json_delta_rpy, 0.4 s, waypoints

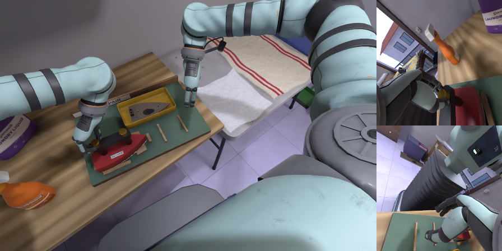R 397 -236 179, 0 0 -100, -78 63 0, 44, tips 12 11 105, 18 68 105, 4 68 105. L 410 78 136, 0 0 -100, 58 -82 0, 16, tips 13 -25 104, 18 -54 105, 4 -53 104. Base. Camera 90 -37 619, 43 -27 -86, -49 -87 3

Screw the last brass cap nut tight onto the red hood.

{"right": {"position": {"x": -0.4, "y": 0.2, "z": 0.3}, "rotation": {"roll": 0.0, "pitch": -0.1, "yaw": 0.0}, "thumb": {"thumb_x": 0.1, "thumb_y": 0.1, "thumb_z": 0.0}, "index": {"index_x": 0.4, "index_y": 0.9, "index_z": 0.7}, "middle": {"middle_x": 0.0, "middle_y": 0.1, "middle_z": 0.0}}, "left": {"position": {"x": -0.3, "y": 0.2, "z": 0.7}, "rotation": {"roll": 0.2, "pitch": -0.1, "yaw": -30.6}, "grip": 0.01, "thumb": {"thumb_x": 0.9, "thumb_y": -18.3, "thumb_z": -6.1}, "index": {"index_x": -0.6, "index_y": 10.7, "index_z": -3.7}, "middle": {"middle_x": 0.2, "middle_y": 2.2, "middle_z": -1.0}}}
